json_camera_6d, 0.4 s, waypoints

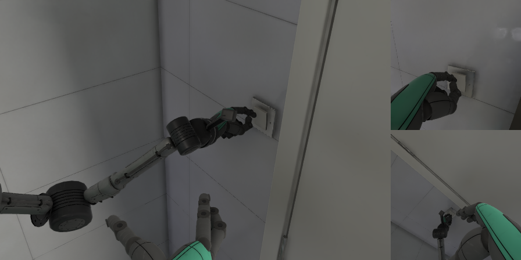R -42 105 477, -31 -45 84, 95 -14 28, 96, tips 15 -12 123, 21 106 124, 4 106 125, -13 107 122, -28 104 102. L 133 16 941, 71 47 52, -8 79 -61, 0, tips 33 -78 95, 29 -110 121, 5 -41 64, -10 -37 59, -22 -38 55. Camera 1825, 1 -83 -56
{"right": {"position": [-0.042, 0.105, 0.477], "rotation": [0.004, -0.884, -0.468, 0.951, -0.142, 0.276], "gripper": 0.096, "thumb": [0.015, -0.012, 0.123], "index": [0.021, 0.106, 0.124], "middle": [0.004, 0.106, 0.125], "ring": [-0.013, 0.107, 0.122], "little": [-0.028, 0.104, 0.102]}, "left": {"position": [0.133, 0.016, 0.941], "rotation": [0.700, -0.390, -0.598, -0.079, 0.790, -0.608], "gripper": 0.000, "thumb": [0.033, -0.078, 0.095], "index": [0.029, -0.110, 0.121], "middle": [0.005, -0.041, 0.064], "ring": [-0.010, -0.037, 0.059], "little": [-0.022, -0.038, 0.055]}}

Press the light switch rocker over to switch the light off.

{"right": {"position": [-0.042, 0.105, 0.477], "rotation": [0.004, -0.883, -0.468, 0.951, -0.142, 0.276], "gripper": 0.096, "thumb": [0.015, -0.012, 0.123], "index": [0.021, 0.106, 0.124], "middle": [0.004, 0.106, 0.125], "ring": [-0.013, 0.107, 0.122], "little": [-0.028, 0.104, 0.102]}, "left": {"position": [0.149, 0.007, 0.950], "rotation": [0.700, -0.391, -0.598, -0.078, 0.790, -0.608], "gripper": 0.000, "thumb": [0.033, -0.079, 0.095], "index": [0.029, -0.110, 0.121], "middle": [0.005, -0.041, 0.064], "ring": [-0.010, -0.037, 0.059], "little": [-0.022, -0.038, 0.055]}}
